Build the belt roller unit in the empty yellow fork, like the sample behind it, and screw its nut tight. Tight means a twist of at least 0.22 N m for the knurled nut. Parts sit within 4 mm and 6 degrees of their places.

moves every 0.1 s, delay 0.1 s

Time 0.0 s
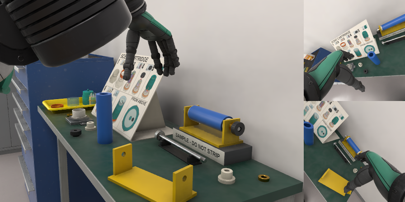C512 R495519429500600500565500576096t515488623i521606624m504606625r487607622l472604602e479492327 L432511492500600500435500424096t515512623i521394624m504394625r487393622l472396602e356506515

hold
Re503506502
Re507515504
Re509519506
Re507516504
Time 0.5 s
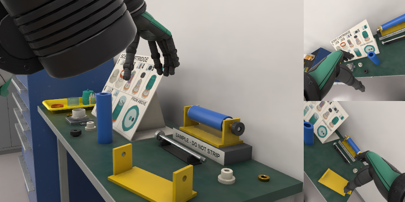C512 R495519429500600501565500576096t515488623i521606624m504606625r487607622l472604602e480495328 L432511492500600500435500424096t515512623i521394624m504394625r487393622l472396602e356506515

Re505510505
hold
Re503506501
hold
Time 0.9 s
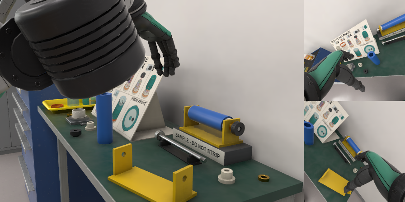C512 R495519429500600500565500576096t515488623i521606624m504606625r487607622l472604602e482499330 L432511492500600500435500424096t515512623i521394624m504394625r487393622l472396602e356506515

hold
Re502503501
hold
hold
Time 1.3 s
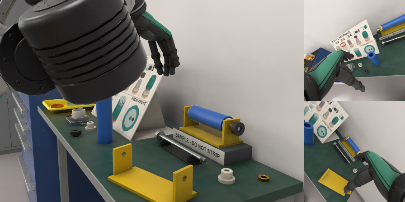C512 R495519429500600501565499576096t515488623i521606624m504606625r487607622l472604602e483501330 L432511492500600500435500424096t515512623i521394624m504394625r487393622l472396602e356506515

R500498500e501500500
Re501501500
Re501502500
Re501502500
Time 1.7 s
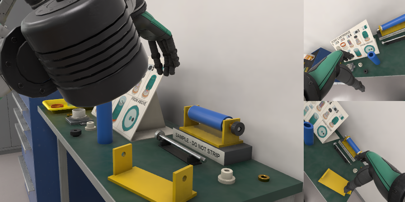C512 R495519429500600501565500576096t515488623i521606624m504606625r487607622l472604602e483502330 L432510492500600500435500424096t515512623i521394624m504394625r487393622l472396602e356506515

Re501501500
Re501500500
Re501500500
Re501501500
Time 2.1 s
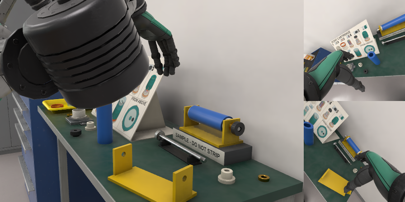C512 R495519429500600500565500576096t515488623i521606624m504606625r487607622l472604602e483502331 L432511492500600500435500424096t515512623i521394624m504394625r487393622l472396602e356506515

Re501501500
Re501501500
Re501501500
Re501501500
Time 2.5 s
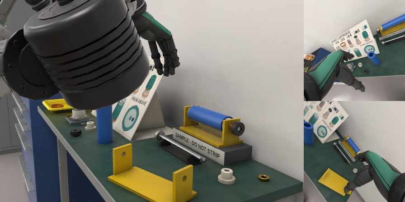C512 R495519429500600500565500576096t515488623i521606624m504606625r487607622l472604602e483502331 L432511492500600500435500424096t515512623i521394624m504394625r487393622l472396602e356506515

Re501500500
Re500500500
Re500500499
Re500500500
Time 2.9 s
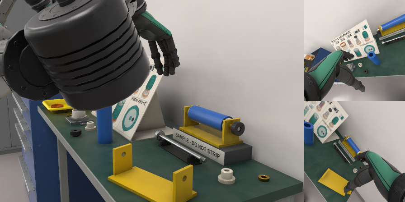C512 R495519429500600500565500576096t515488623i521606624m504606625r487607622l472604602e483503331 L432510492500600500435500424096t515512623i521394624m504394625r487393622l472396602e356506515

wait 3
R501500499
R504500498501500499500
R508501497503501498500
R512502497504501497500
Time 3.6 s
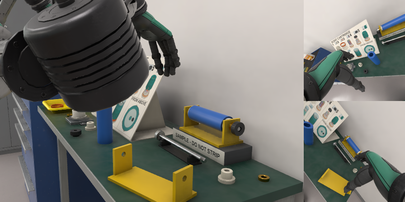C512 R495519429500600500565500576096t515488623i521606624m504606625r487607622l472604602e483503330 L432511492500600500435500424096t515512623i521394624m504394625r487393622l472396602e356506515

R514503497505500496500
R515503499505499495500e497519495 Le499500500
R513504502506498495500e497524497
R511503507508497495500e499527501
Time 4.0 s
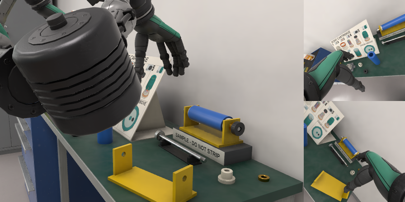C512 R500520428505600506565492575096t515488623i521606624m504606625r487607622l472604602e481509328 L432511492500600500435500424096t515512623i521394624m504394625r487393622l472396602e356506515

R508505511508496495500e500528504
R505505514507495494500e501526506
R502502516506494494500e503523510
R498501517505494495500e504520511
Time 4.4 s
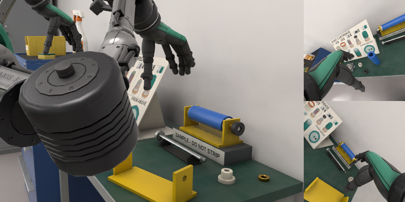C512 R505522433512598518560479577096t515488623i521606624m504606625r487607622l472604602e481519329 L432511492500600500435500424096t515512623i521394624m504394625r487393622l472396602e356506515

R496499516505494496500e504517512
R496498513504496496500e502512507
R498499507502497498500e501508504
R499499503501499499500
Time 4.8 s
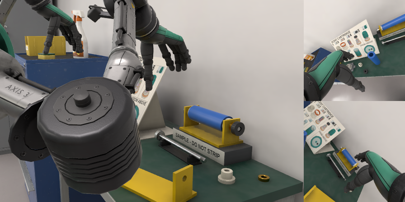C512 R504522439516596525552470580096t515488623i521606624m504606625r487607622l472604602e483526333 L432511492500600500435500424096t515512623i521394624m504394625r487393622l472396602e356506515

hold
hold
hold
Rm500499500
Ri498500500m500485500r500492501l500499501
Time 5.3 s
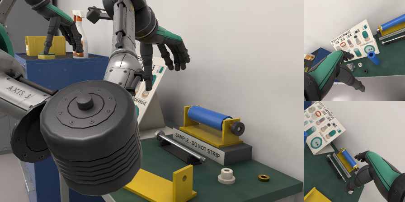C512 R504522440517595526551469580096t515488623i521606624m504606625r487607622l472604602e483526334 L432511492500600500435500424096t515512623i521394624m504394625r487393622l472396602e356506515

Ri496500500m500453485r500462496l502480507
Ri495500500m501444465r502437471l505448499
Ri496500500m502456453r502445450l507437472
Rm502481463r502471451l505457452
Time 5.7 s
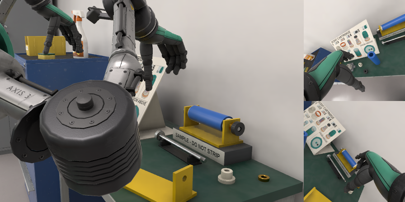C512 R504522440517595526551469580077t515488623i517605624m505554602r488554607l475568608e483526334 L432511492500600500435500424096t515512623i521394624m504394625r487393622l472396602e356506515

Rr501494471
Rl500500481
Rr501501497
Rt500505501i500490501l501500498 L502501500t500495501i500505501m500506500r500506500l500504502
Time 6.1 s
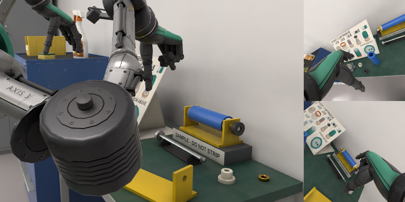C512 R504522440517595526551469580072t515488623i515605624m506544575r490539568l478539562e483526334 L432511492500600500435500424096t515512623i521394624m504394625r487393622l472396602e356506515

Rt500511502i500484501r500501499 L506504502500501499500t500489501i500511501m500511500r500511500l500508504e498499501
Rt500511501i500484497 L514509504500502497500t500489501i500512501m500512500r500512500l500508504e495496501
Rt500511500i500487489 L522514506499504495500t500487500i500512500m500512500r500512500e491494502
Rt500510495i501488483 L530518508499505494500t500488500i500511500m500512500r500512500l501506503e494498501
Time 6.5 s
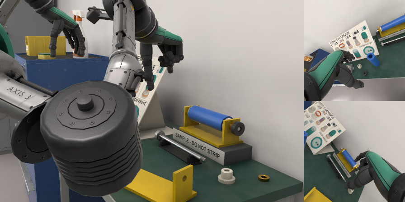C512 R504522440517595526551469580052t515498625i515588623m506543575r490541566l479539560e483526334 L436513493502600500433501426081t515501624i521406626m504405625r488405622l472403606e355506515

Rt500511488i501490486 L535523510499506493500t500488500i500511500m500512500r500512500l501509503e500508500
Rt500512483 L539525511499506492500t500487500i500511500m500512500r500512500l500514502
Rt501510486i500497498 L541528511499506491500t500488500i500512500m500512500r500512500l500515501
Rt500505496 L539526511499506492500t500490500i500512500m500512500r500512500l500512500e511525497
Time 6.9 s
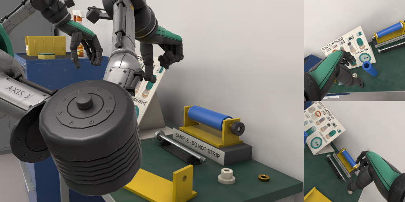C512 R504522440517595526551469580032t516513611i516576607m506543575r490541566l479539560e483526334 L451522497511599497428506431052t515486624i521420626m504420625r488419622l473416609e355508515

Rt500503502i501494499m500500498r500500499l500500498 L535523509500506493500t500491500i500505500m500505500r500505500l500510500
Rt500501499i500498500m500500499r500499500l500500499 L527518507500504494500t500498500i500505500m500505500r500505500l500505500
L519512505500503495500t500497500l500503500
Rm500500501r500500501l500500501 L510507503m500502500l500501500
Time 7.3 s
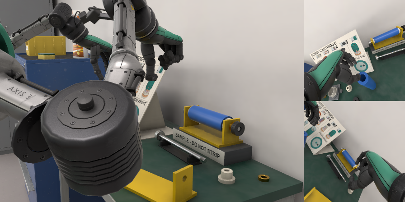C512 R504522440517595526551469580026t516517610i517572607m506544574r490540566l479539559e483526334 L463530500518598496424511436035t515477624i521428626m504428625r488428622l472427609e359515514

Rt500502499 L504503501500501498500t501490498i500506499m500503499
Rt500505498i500496499m500500499r500501499l500500499 Lt500498500i500501500m500501500
Rt500510498i501491498m500500497r500500497l501500497 Li500499500
Rt500501500i500501501m500500501r500500499l501500500 Lt499504501
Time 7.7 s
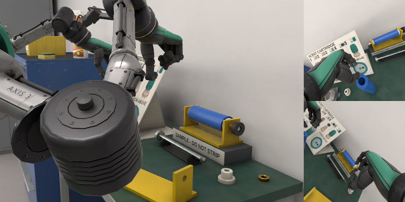C512 R504522440517595526551469580024t516519607i517572607m506544574r490540566l479539560e483526334 L466532501521598495423514438024t516472624i521434625m504431625r488430622l472428609e360517514

Ri499504501m500500501r500500501l500500501
B500499499
B502492489
B504480471
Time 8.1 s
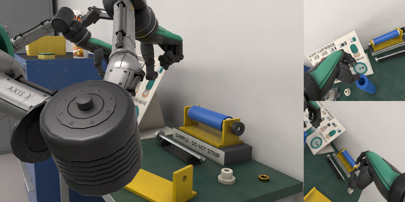C512 R504522440517595526551469580022t516521606i517573608m506543574r490540566l479539559e483526334 L466532501522598495423514438030t515475625i521431625m504431625r488430622l472428609e360517514

B506468454
B506461445
B506462447
B505471458
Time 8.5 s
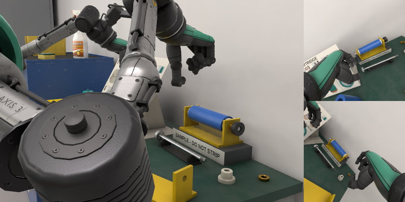C512 R518522419520595524560469574023t516521607i516573608m506543574r490540566l478539559e486526315 L487532483521598492417514447030t515476625i521431625m504431625r488430622l472428609e383517508

B503485477
hold
hold
hold
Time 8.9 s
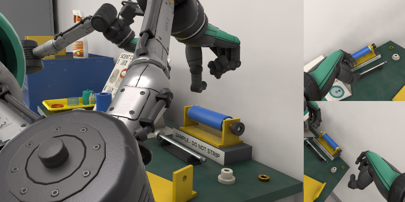C512 R526522403521595522565469569023t516521607i516573608m506543574r490540566l478539559e486526302 L500532470520598491413514453030t515476625i521431625m504431625r488430622l472428609e399517502

hold
L503506500
L504513504
L507525508
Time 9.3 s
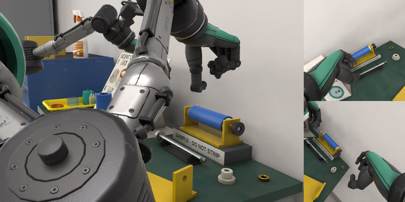C512 R527522402521595522566469569023t516521607i516573608m506543574r490540566l478539559e486526302 L501533469520598491413514453030t515476625i521431625m504431625r488430622l472428609e399518502

L510535510
L514546512
L515551513e499519496
L514549512e500517495
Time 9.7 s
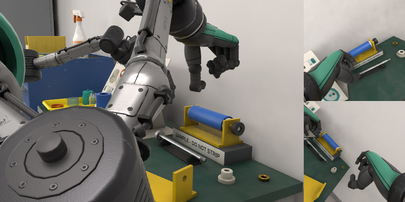C512 R526522403521595522565469569023t516521607i516573608m506543574r490540566l478539559e486526302 L506549474520598491413513453030t515476625i521431625m504431625r488430622l472428609e398524501

L512542511e501514495
L509530508
L506519505
L503509502
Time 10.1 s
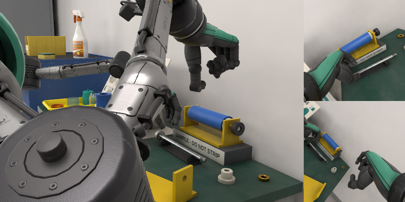C512 R526522403521595522565469569023t516521607i516573608m506543574r490540566l478539559e486526302 L510564478520598491413513453030t515476625i521431625m504431625r488430622l472428609e398530500

L501503501
L500500500
hold
L500500500
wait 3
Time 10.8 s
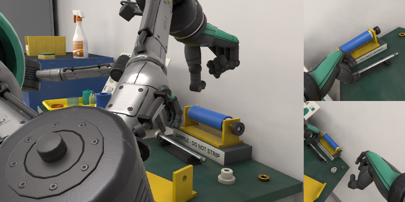C512 R526522403521595522565469569023t516521607i516573608m506543574r490540566l478539559e486526302 L511566478520597491413514453030t515476625i521431625m504431625r488430622l472428609e398531499

hold
hold
L499499500
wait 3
L501503499t500499500i500502500m500501500r500501500l500502500
L503508498
L504515497501500500500l500501500
L505519497t500499500r500501500
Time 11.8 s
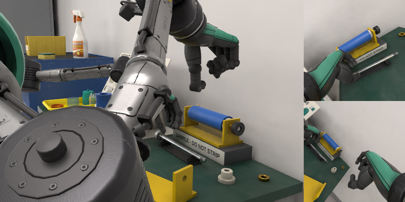C512 R526522403521595522565469569023t516521607i516573608m506543574r490540566l478539559e486526302 L511567478520597491413514453029t515475625i521431625m504431625r488431622l472429609e399531499

L505520497
L505518497500501500500
L504515498
L503512499
